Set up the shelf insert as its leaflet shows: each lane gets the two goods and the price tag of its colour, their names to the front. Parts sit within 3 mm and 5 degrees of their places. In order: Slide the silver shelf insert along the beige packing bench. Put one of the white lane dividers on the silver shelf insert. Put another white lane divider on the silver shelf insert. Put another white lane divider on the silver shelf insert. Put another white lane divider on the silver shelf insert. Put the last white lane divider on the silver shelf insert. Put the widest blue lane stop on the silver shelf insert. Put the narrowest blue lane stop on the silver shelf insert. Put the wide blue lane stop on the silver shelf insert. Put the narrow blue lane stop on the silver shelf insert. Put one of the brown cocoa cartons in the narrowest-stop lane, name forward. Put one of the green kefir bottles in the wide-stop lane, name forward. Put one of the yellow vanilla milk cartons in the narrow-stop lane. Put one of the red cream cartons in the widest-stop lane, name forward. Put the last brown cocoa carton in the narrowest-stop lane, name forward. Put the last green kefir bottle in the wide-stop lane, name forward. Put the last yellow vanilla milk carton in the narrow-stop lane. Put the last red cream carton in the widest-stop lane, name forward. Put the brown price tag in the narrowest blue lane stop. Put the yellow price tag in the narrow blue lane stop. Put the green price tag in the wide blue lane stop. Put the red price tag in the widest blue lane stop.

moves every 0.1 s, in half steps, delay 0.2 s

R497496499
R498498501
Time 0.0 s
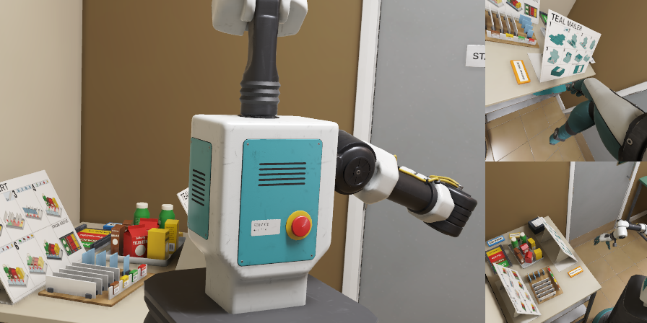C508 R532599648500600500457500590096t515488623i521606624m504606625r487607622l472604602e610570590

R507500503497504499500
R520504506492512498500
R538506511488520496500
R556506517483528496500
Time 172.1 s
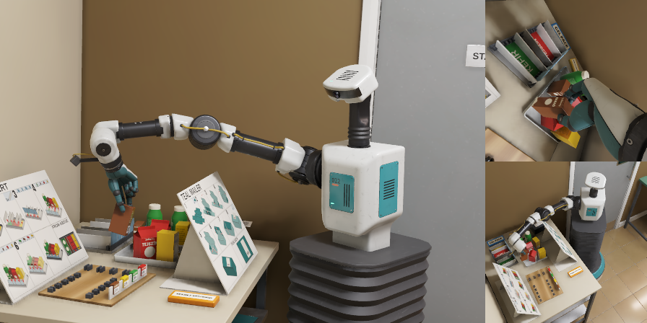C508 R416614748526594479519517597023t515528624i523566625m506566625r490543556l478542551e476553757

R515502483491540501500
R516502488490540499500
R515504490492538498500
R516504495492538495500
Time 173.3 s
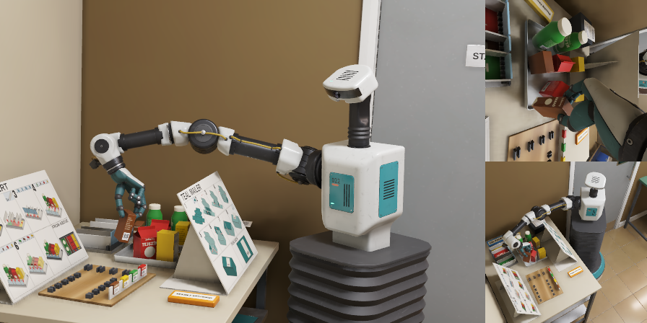C508 R420618743502588453584524548023t515528624i523566625m506566625r490543556l478542551e475558767

R499492517495538492500t501516496
R498492520495538492500
R497492521495538492500
R495488522494540494500
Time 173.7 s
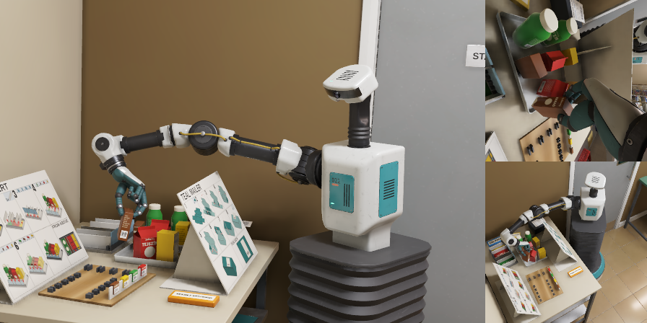C508 R419617746494586450596519522023t515528624i523566625m506566625r490543556l478542551e475560773

R493488523494540494500
R493488523496538493500
R492490524497538495500
R489488524497540495500
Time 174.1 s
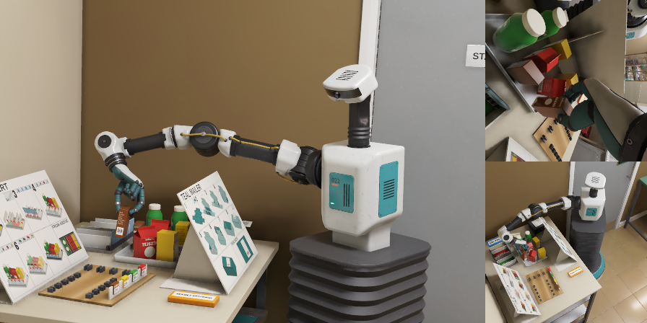C508 R416616750484585450599514493023t515528624i523566625m506566625r490543556l478542551e476561780

R487486525495540496500
R484486527496540498500
R483488525499540498500
R481488526499540498500
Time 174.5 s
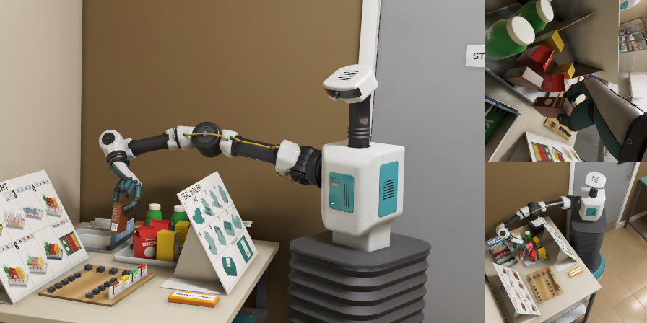C508 R412614756474585453593509465023t515528624i523566625m506566625r490543556l478542551e478562786

R478486526499540498500
R478486526499540498500
R476488525500540500500
R476488525501538502500
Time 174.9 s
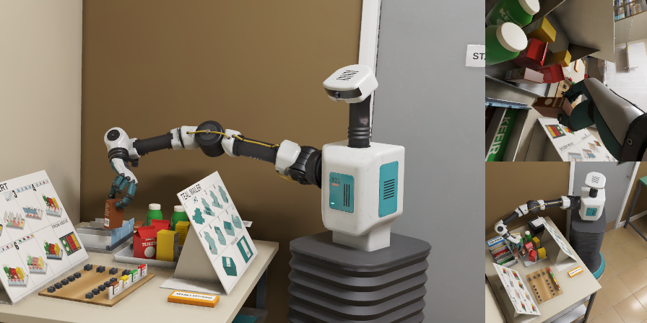C508 R406613762463585462579507439023t515528624i523566625m506566625r490543556l478542551e480562792

R476488525501538502500
R476490525503540501500
R474490526503540501500
R474492526504540502500
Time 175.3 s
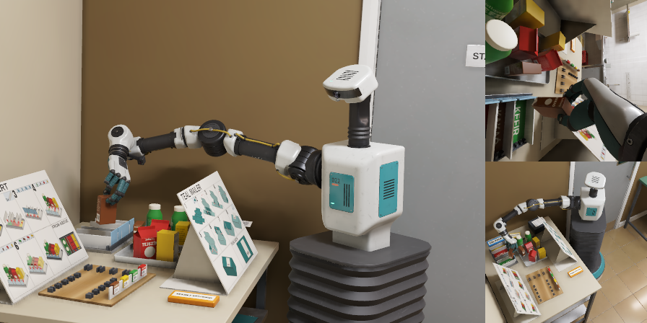C508 R399611768454585474559507419023t515528624i523566625m506566625r490543556l478542551e482562796

R475494523506538501500
R487494513503524501500
hold
hold
